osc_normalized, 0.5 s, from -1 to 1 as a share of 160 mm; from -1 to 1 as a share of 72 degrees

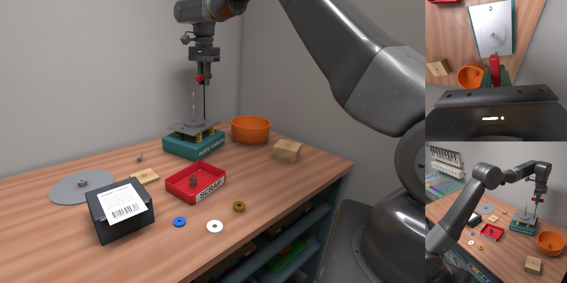R 691 -355 251, 0 0 -100, 100 -5 0, 16. Base. Camera 183 348 402, 50 -76 -42, -83 -56 0

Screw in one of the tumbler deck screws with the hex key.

[0.000, -0.002, -0.002, 0.004, 0.004, -0.044, 1.00, 0.000, 0.000, 0.000]
